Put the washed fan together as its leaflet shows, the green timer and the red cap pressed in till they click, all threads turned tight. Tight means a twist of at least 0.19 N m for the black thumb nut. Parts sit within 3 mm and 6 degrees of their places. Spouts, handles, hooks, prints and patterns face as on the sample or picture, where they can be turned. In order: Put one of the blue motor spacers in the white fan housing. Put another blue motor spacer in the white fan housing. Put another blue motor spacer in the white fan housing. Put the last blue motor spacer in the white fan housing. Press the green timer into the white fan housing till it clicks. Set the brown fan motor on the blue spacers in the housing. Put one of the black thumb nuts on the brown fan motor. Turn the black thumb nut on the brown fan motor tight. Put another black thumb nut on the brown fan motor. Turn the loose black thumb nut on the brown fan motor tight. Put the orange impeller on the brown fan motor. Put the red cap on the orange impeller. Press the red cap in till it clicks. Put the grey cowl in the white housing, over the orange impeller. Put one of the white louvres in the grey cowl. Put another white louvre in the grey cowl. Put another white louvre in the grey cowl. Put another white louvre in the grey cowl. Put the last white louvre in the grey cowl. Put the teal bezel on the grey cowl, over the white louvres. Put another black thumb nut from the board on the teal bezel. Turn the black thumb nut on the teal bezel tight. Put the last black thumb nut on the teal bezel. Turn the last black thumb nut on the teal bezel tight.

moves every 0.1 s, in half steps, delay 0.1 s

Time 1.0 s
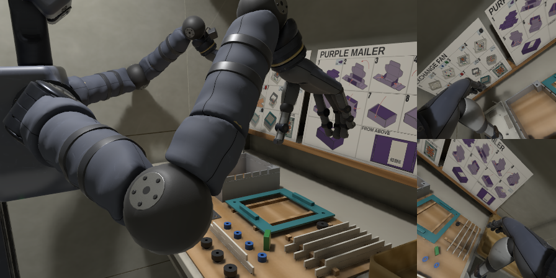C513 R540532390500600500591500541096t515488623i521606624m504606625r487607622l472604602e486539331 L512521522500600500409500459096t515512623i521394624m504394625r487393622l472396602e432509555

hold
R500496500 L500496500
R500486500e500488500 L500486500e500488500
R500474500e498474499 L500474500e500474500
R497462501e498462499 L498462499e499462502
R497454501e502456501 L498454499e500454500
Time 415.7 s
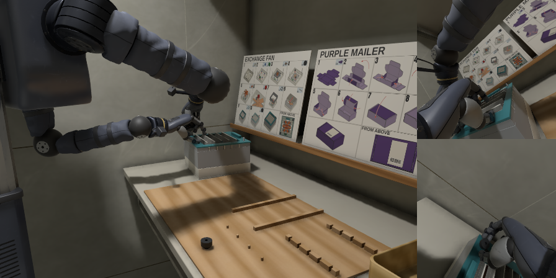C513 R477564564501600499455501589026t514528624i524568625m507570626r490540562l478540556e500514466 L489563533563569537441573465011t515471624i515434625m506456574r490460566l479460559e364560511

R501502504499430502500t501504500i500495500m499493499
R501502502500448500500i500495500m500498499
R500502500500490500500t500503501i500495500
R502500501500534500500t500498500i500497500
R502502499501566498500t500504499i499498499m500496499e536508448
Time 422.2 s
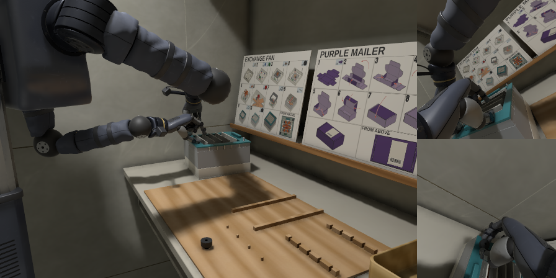C513 R476565565500600500487500599017t514532623i523566625m506564625r490540562l479540556e501515464 L488563533563569537441573465011t515471624i515434625m506456574r490460566l479460559e364560511

R499500502500596500500r500500497l500501498
R501500502500592500500t501505499i500497499m500496499r500500499l500500499
R501500502500576500500t500500499i500499500m500499500r500500501l500500501
R501500502500540500500t500499500i500501500m500501500
R502500501500492500500t500498500i500503500m500502500
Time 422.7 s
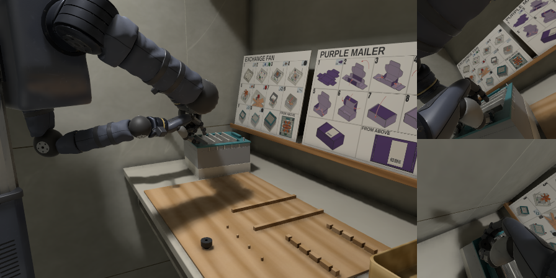C513 R476564565500600500560500580019t514531624i524566625m506565626r490540560l479540555e493522469 L488563533563569537441573465011t515471624i515434625m506456574r490460566l479460559e364560511

R502500501498448499500
R502500501498418499500
R502500501500406500500i500499500
R504502501499410502500
R504500501499418502500e521464500
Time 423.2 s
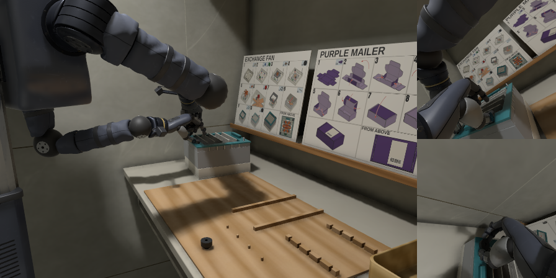C513 R476564565501600499503501600023t514529624i524568625m506567626r490540561l479540556e498518464 L489563533563569537441573465011t515471624i515434625m506456574r490460566l479460559e364560511

R504500501501422502500
R504502501501422502500
R501502502500420500500
R501502502500422500500t501503500i500496500r500500505l500499504e474480551
R501502502500432500500
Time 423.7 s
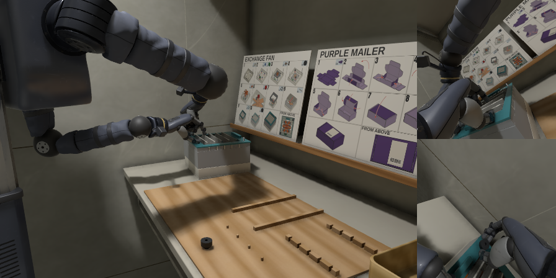C513 R476564565500600500434501575022t514529624i524567625m506567626r490540561l479540556e499512469 L489563533563569537441573465011t515471624i515434625m506456574r490460566l479460559e364560511

R501502502500454500500i500496500
R501502502500500500500i500499499m500498499
R502502501500542500500t500507498i499498499m500496498r500500498l500501499
R502502499500566500500t500512497i499496499m500494498r500500497l501500497e538504449
R500502500500576500500t501511497
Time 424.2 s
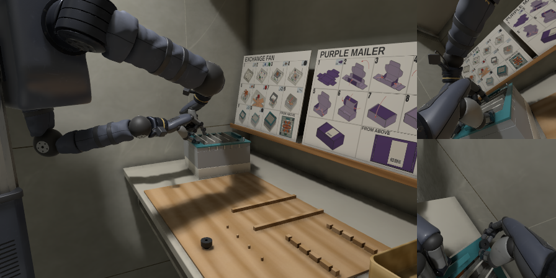C513 R477565565500600499430501572019t514531624i524565625m506565625r490540565l479539559e497510473 L488563533563569537441573465011t515471624i515434625m506456574r490460566l479460559e364560511

R498502501502578501500t502506498m500496499r500500497l501500497e515524458
R499502502502580501500t502507498m499495499r500500497
R499502502499582502500t502509498i499495499l500500498e494526484 Lt499520501
R499502502499586502500t502511497i499495498r499500497l500500498
R499502502500594500500m500495498l500500498
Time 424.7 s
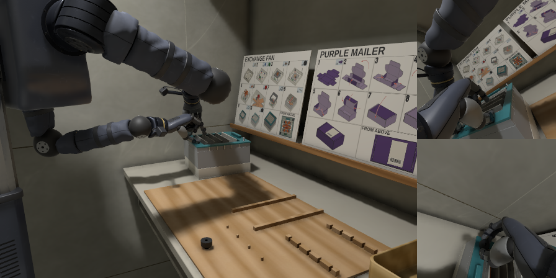C513 R476565565500600500499500600018t514531624i524565625m506564625r491540561l479539555e501515464 L488563533563569537441573465011t515471624i515434625m506456574r490460566l479460559e364560511

R501502502500596500500t502508498i499495499m500496499r500500498
R501502502500580500500t501502500i500499500m500499500r500500501l500500501 Lt499520502
R501500502498554499500t500499500i500501500m500501500r501500502
R502500501498506499500t500498500i500503500m500503500
R502502501498460499500t500498500i500503500m500503500
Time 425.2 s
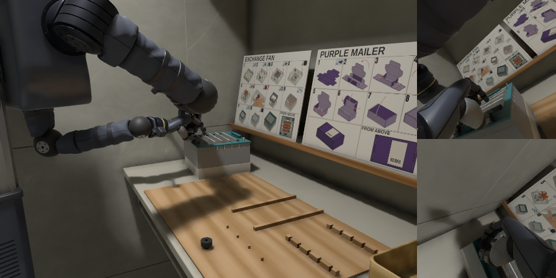C513 R476564565500600501560500580020t513530624i524565625m506565625r491540560l479539555e492522470 L488563533563569537441573465011t515471623i515434625m506456574r490460566l479460559e364560511

R504502499498426499500
R504500499500408500500t500498500e542466471
R504500501500408500500t501498500r499500502l500500502
R504500501499416502500t501498500r499501504l500500504
R502500501499422502500e512472508
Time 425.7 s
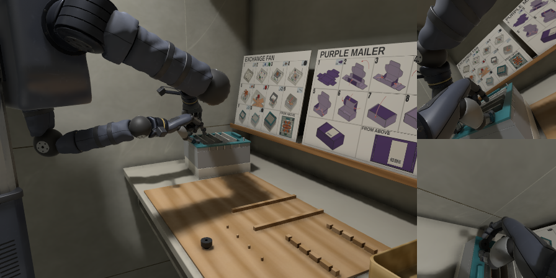C513 R476564565501600499492501600025t514527624i524568625m506568625r491540562l479539556e500515464 L489563533563569537441573465011t515471623i515434625m506456574r490460566l479460559e364560511

R501500502501422502500t501499500r500500502l500500502 Lt498520503
R503502503501422502500r500500502l500500501
R503502503500422500500t500502500i500498500m500498500e475484547
R501502502500430500500t500504500i500495500m500495500
R501502502500442500500t500504500
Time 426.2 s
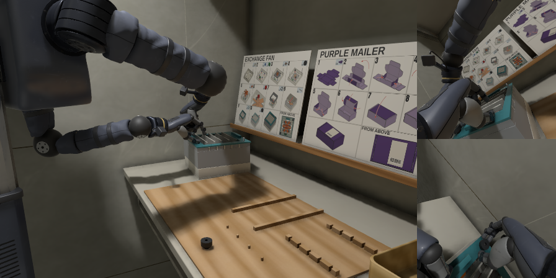C513 R477564565500600500427501569025t515527624i524567625m506567625r490540566l478539559e498510471 L488563533563569537441573465011t515471625i515434625m506456574r490460566l479460559e364560511

R500502500500482500500t500504500i500495500m500495500
R502502501500528500500t500501500i500499500m500499500 Lt498520501
R502502499500558500500t501506498i499498499m500499499r500500499e535504454
R502502499500572500500t502511497i499496499m500496498r500500497l501500497
R500502500500578500500t502512496i499495498m500493497e522516454 Lt498521501
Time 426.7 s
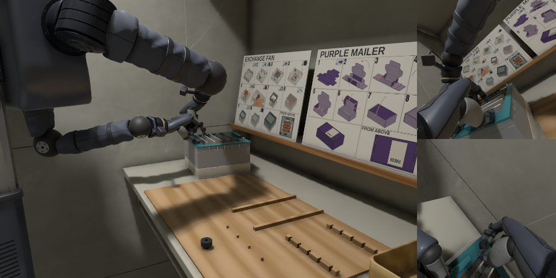C513 R476565565500600499437501578019t515530624i524564625m506565626r490540566l478539559e498510471 L488563533563569537441573465010t515471624i515434625m506456574r490460566l479460559e364560511

R500502500500582500500t501510497i499494498r500500497e499546462
R502502501502586501500i499494498m500491497r500500497l501501498e485552475
R502502501500590500500l501501498
R502502501500594500500r500500497l500500498
R502502501500598500500t501508498i499495499m500493497l500500498
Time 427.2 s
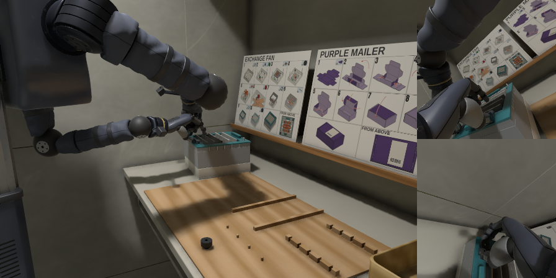C513 R476565565500600500512500599017t515532623i524563625m506565626r490540561l479540555e498518463 L488563533563569537441573465011t515471624i515434625m506456574r490460566l479460559e364560511

R502500501500584500500t500503499i500498499m500498499r499500500l500500501
R502500501498562499500t500499500i500501500m500501500r500500502
R502500501498516499500t500498500i500502500m500502500r500500502
R504500499498468499500t500498500i500503500m500502500
R504500499500432500500e540478470
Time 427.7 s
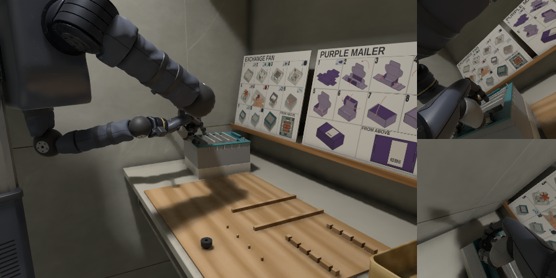C513 R476565565500600500556500583021t515530624i524565625m507566626r490540562l479540555e490524469 L488563533563569536441573465011t515471624i515434625m506456574r490460566l479460559e364560511

R502500501500410500500
R502500501500404500500
R503500503499412502500
R501500502499418502500e516466509
R502500501501418502500m500501500
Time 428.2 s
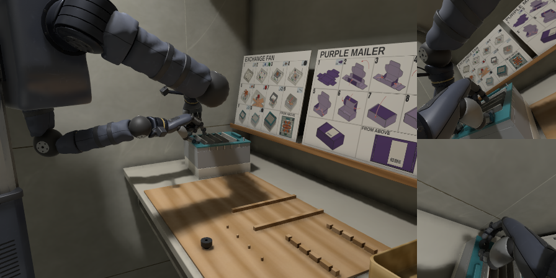C513 R476564564501600499480501598023t515529624i524567625m507568626r490540562l479540556e499517464 L488563533563569537441573465011t515471624i515434625m506456574r490460566l479460559e364560511

R503500503501420502500t500499500r500500502l500500502
R501502502501420502500t500500501i500498501m500496500r500500504l500499504e478482546
R501502502500428500500t500502501i500500501m500494500
R503502503501440498500i500501500
R499502502500462500500t500504500m500500499
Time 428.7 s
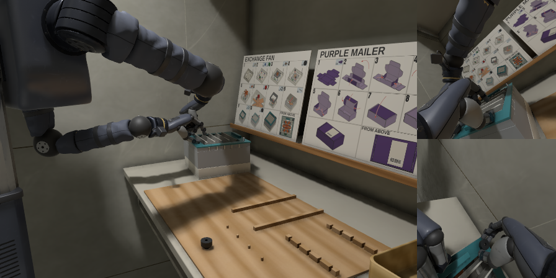C513 R476565565500600500420500560021t515529624i524566626m507565626r490540565l479539559e496511474 L488563533563569537441573465011t515471624i515434625m506456574r490460566l479460559e364560511

Rt500501500i499497500m500497499 Lt498521502
R502502501500498500500t500507498i499494499m500496498r500500499l500500499
R502502501t500508498i499493499m499494499r500500497l501500497
Rt500506498i500496499m499495498
R502502501500518500500t500506498r500500497
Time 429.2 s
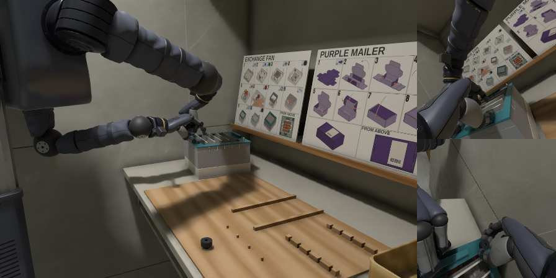C513 R476565565500600500414500551018t516530624i523563625m506564626r490540564l479539558e493510478 L488563533563569537441573465011t515471624i515434625m506456574r490460566l479460559e364560511

R502502501500542500500t500508498i500497499m500495498r500500497l500500498
R502500499500562500500l500500498e538506449
R502502499500576500500t501509498m500494498r500500497l500500498
R500502500500582500500t501510498i499496499r500500497l501501498e520520454
R502502501500582500500t501510497i499495499m500492497l501501498e502536465
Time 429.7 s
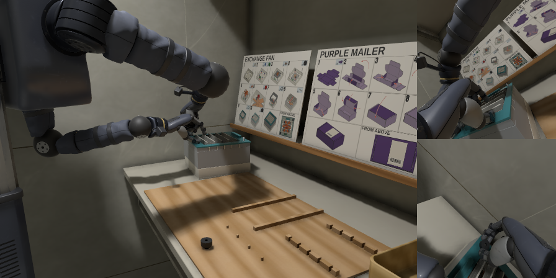C513 R476565565500600500450501587017t515531624i524563625m506565626r491540560l479539555e500511468 L488563533563569537441573465011t515471624i515434625m506456574r490460566l479460559e364560511

R502502501502582501500t502511497i499494499m500491497r500501498l500501498
R502502501500584500500
R502502501500590500500r499501498l500501499
R502502501500596500500t501509497i499495498m499492497
R502502501500586500500t500504499i500498499m500497499r500501500
